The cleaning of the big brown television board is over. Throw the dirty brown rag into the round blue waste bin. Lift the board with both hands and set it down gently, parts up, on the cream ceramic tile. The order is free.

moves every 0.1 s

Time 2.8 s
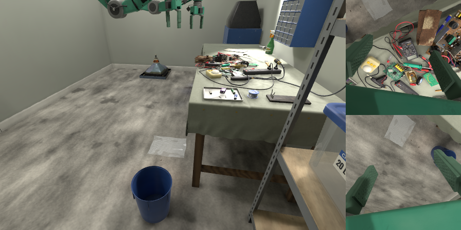C531 R499518556503600502558500419104e412492568 L546525634500600495577503564104e462488673

hold
B500502500
B502506499
B503512497
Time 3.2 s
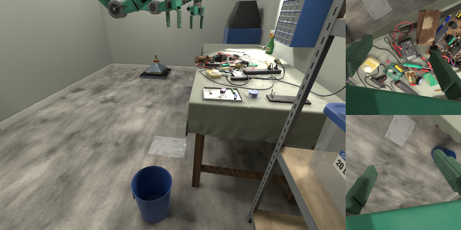C531 R500518557503600502558500418104e412492569 L546526635500600495577503564104e462487674

B505519495
B507526494
B508532493
B509537491
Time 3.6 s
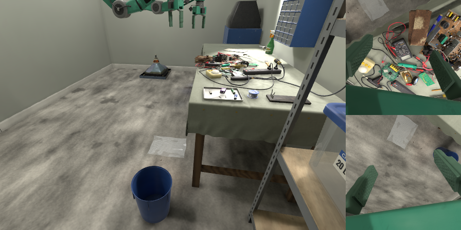C531 R504517566503600502556500417104e416492579 L552525644500600495578503562104e468487683

B511542490
B513548489
B514552488
B514556487
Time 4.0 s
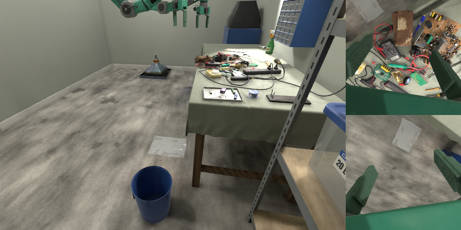C531 R512517583503600502553500415104e423492598 L562525659500600495580503560104e479487700

B515559486
B517563485
B518566484
B518568484
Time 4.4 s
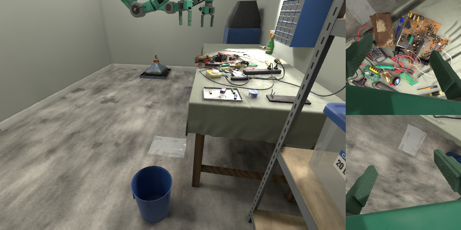C531 R522517605503600502549500413104e434492622 L576525678499600495583503556104e494487722

B519570484
B519571484
B519572483
B519572483
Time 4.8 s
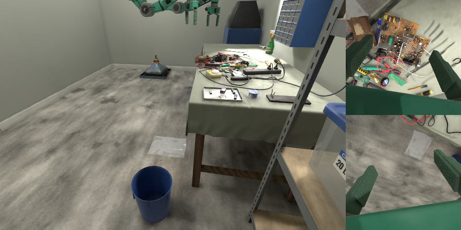C531 R535518629503600502545500411104e448492650 L593525699499600495585503552104e513487747

B519571483
B519570483
B518568484
B517566485
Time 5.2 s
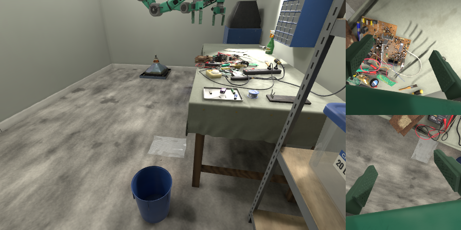C531 R549517651503600501541500409104e463492677 L610525719499600495588503548104e533487771

B517563485
B516559486
B514555487
B513550488
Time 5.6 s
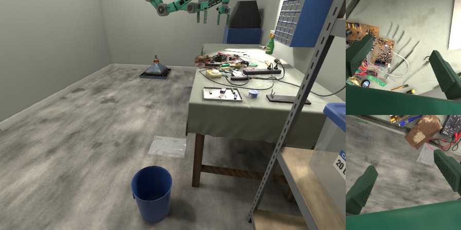C531 R561517670503600501537500407104e477492700 L625525734499600495590503544104e551487790

B512546489
B511541491
B509537492
B508531493
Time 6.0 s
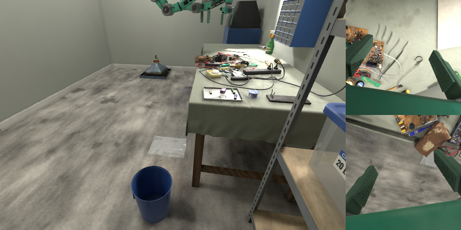C531 R570518682503600501534500406104e488492715 L636525745499600496591503541104e564487803

B506524494
B505518496
B503511497
B501505498
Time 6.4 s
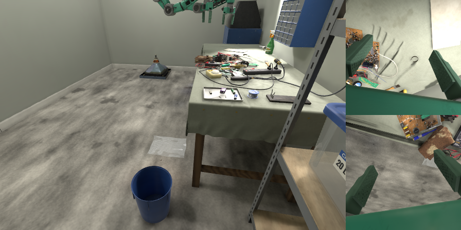C531 R574518686503600501533500406104e493492722 L640525749499600495591503540104e570487809

hold
hold
hold
hold
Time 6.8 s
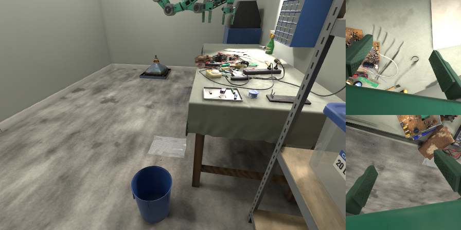C531 R574517686503600501533500406104e493492722 L640525748498600495591503540104e570488809

hold
L501501501
L504503502502500498500
L508505504503500496500
L512506506504500494500
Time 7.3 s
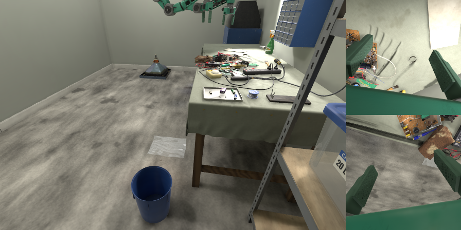C531 R574518686503600501533500406104e493492722 L641527750501600498592500540104e570488809

L516507509505500493500
L519509511507501491500
L522510512508501489500
L525509513509501488500e499502499
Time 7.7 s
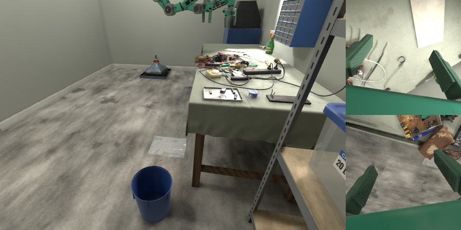C531 R574518686503600501533500406104e493492722 L650530754514599507591484539104e570490809

L529508514510502486500e499502499
L532506514511502484500e499503499
L533504514512503483500e499505499
L536500512512505481500e499505499
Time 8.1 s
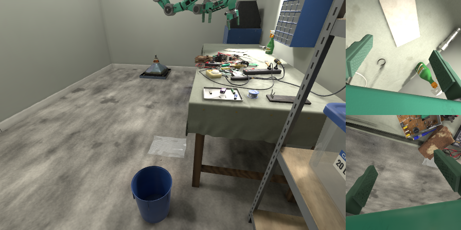C531 R574517686503600501533500406104e493492722 L663533760536591522586459531104e570491808

L538497509513507480500e498505499
L538494506513508479500
L537491501514510478500
L536487494514512477500
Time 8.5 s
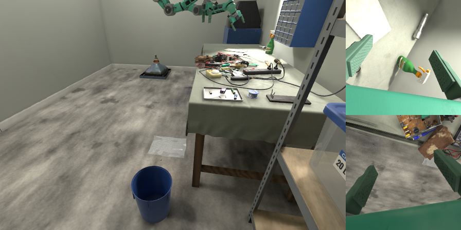C531 R574517686503600501533500406104e493492722 L679531763563571532571431511104e570494807

L534485486513515477500
L530483479513517477500e497507500
L524484470514520477500e497505499
L518485460514523479500
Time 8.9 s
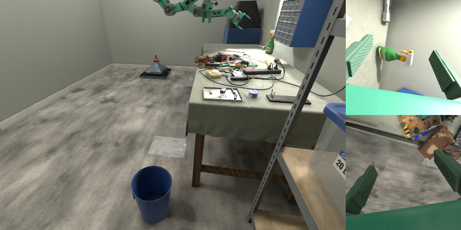C531 R574518686503600501533500406104e493492722 L691525756586544527548414485104e569497806

L511489451514525480500
L503493443514527482500
L493502436514530484500
L485505434511531487500e497506501
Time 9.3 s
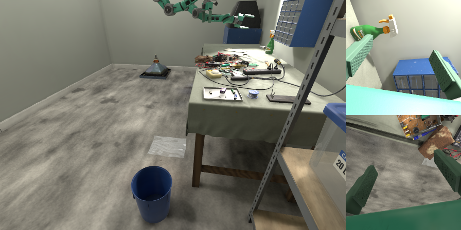C531 R574517686503600501533500406104e493492722 L694521730599512492507412452104e568501805

L482500440501529492500e497501502
L483484446488528497500
L482474451483527501500
L477472451485528503500
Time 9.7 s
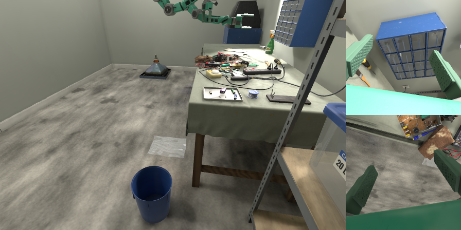C531 R574517686503600501533500406104e493492722 L686516707588502453483408464104e567502806

L472476450490528505500
L468482452496527505500
L464488451502528503500e507484493
L460499449511528499500e509491489
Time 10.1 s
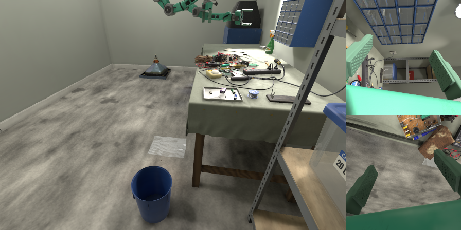C531 R574518686503600501533500406104e493492722 L673508686564502423477405479104e569497805

L457510447519528494500
L457515451523527490500e513492480
L460520461524525489500e512490480
L465523471525522489500e512489480
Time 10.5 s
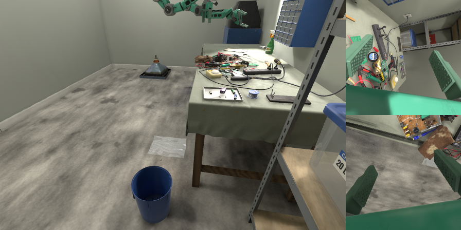C531 R574518686503600501533500406104e493492722 L655515666533523408455419463104e574494797

L470524480526520490500e511489480
Re500499500 L475525488526518490500e510490481
L481523495525516491500
L486522501524514492500
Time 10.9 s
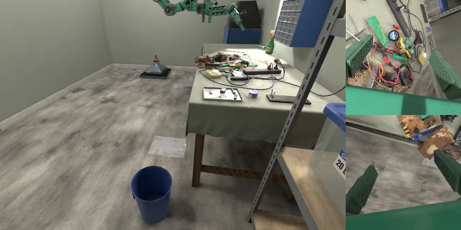C531 R574518686503600501533500406104e493492722 L644525660515553416433443452104e578489789

L491518506523512492500
L495515510522509492500
L498512512521508492500
L501508514519507493500
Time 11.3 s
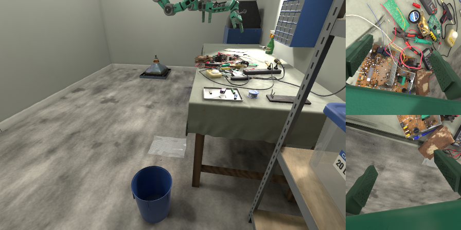C531 R574518686503600501533500406104e493492722 L642532664512576436420469449104e580482782

L503505514517505494500
L504502514516504494500
L504501513514504495500
L504499512512503495500
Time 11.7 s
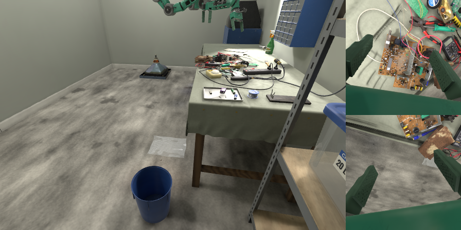C531 R574518686503600501533500406104e493492722 L643533670515587454414488450104e582477778

L504500511510502496500
L504499508508501497500
L503498506506501498500
L502498504504500498500
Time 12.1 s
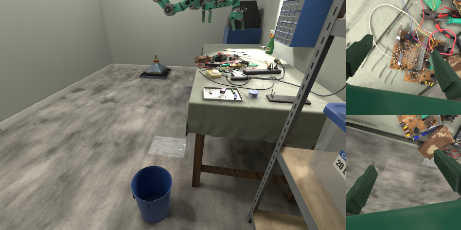C531 R574518686503600501533500406104e493492722 L645533674518591464413498451104e582474776

hold
hold
hold
R501501498500504499496 L500500500500501500492
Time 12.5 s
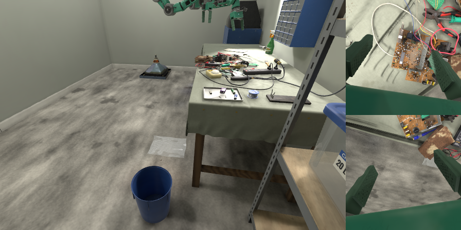C531 R574518686503600501533500406104e493492722 L645533674519592466413500451104e582474776

R503503495499509498487e501503500 L500500500500501500483e501504500
R505506491498515497500e500500500 Le501506500
R506508488498520496476 L500500500500500500473
R506509486498524494500
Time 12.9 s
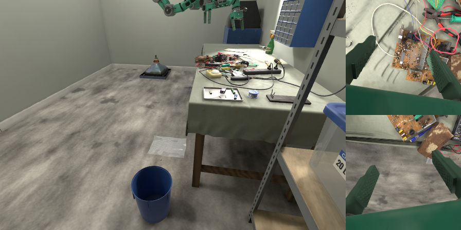C531 R575520683507600498513497401093e493494722 L645533674519592466413500451090e582475776

R507509485498525494476 L500500499500500500478
R507509484498525494500
R508509484497525494483 L500500500500500500486
R507509484497526494500
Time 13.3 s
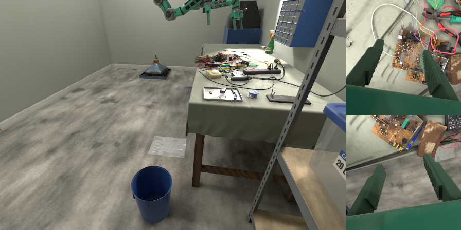C531 R579524676514599490475494403065e494502722 L645533674519592466413500451063e582475775

R507509485498526494484 L500500500500500500487
R506509484498525494500
R506509484497526494484 L500500499500500501490
R506509484497526494500 L500500500
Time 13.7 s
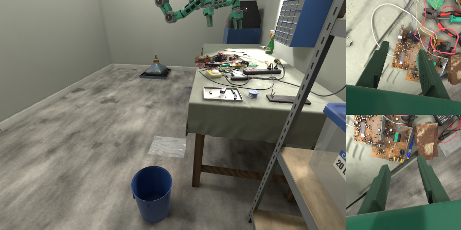C531 R581528669517597481440495420044e495508721 L645533674519592466413500451046e582475775

R506509484498525495485 L500500501500500500491
R505509485498524495500 L500500500
R504508487498522495492 L500500500500500500492
R503506490498516496500
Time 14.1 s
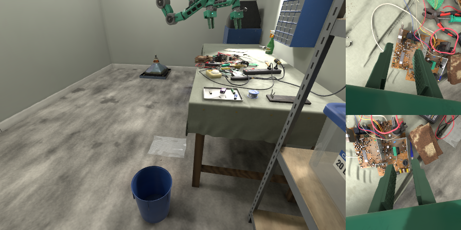C531 R583532663516595472416498446025e497511720 L645533674519592466413500451032e582475775

R503503493499511497500 L500500500
Re503509499
R500500499499502500500
hold
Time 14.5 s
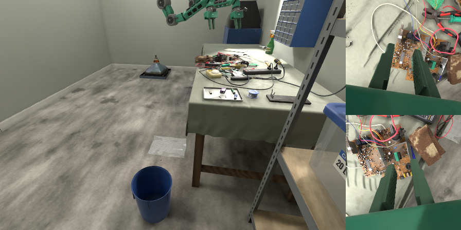C531 R584532661515594469411500455025e498513720 L645533674519592466413500451031e582475775

R500501501500500500500
R500500500
hold
R500503500e500499500 L500504500e500507500
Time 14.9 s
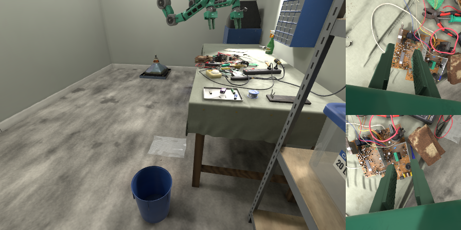C531 R584532661515594469410500455025e498513720 L645533674519592466413500451031e582475775

R500510500e501512499 L500510500e500513500
R499517500e501521500 L499517501e499517501
R500522500e501525499 L500521500e500522500
R500524500e501526500 L500525500e500526500
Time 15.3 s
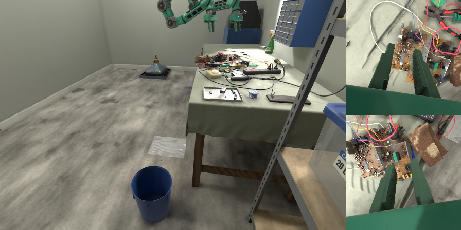C531 R584539661515594469411500455025e498520720 L645539674519592466413500451031e582482775

R500530500e499527501 L500530500e500527500
R500529500e499525501 L500529500e500526500
R500525501e499523500 L500525500e500524500
R501523500e500523500 L500523499e500523500
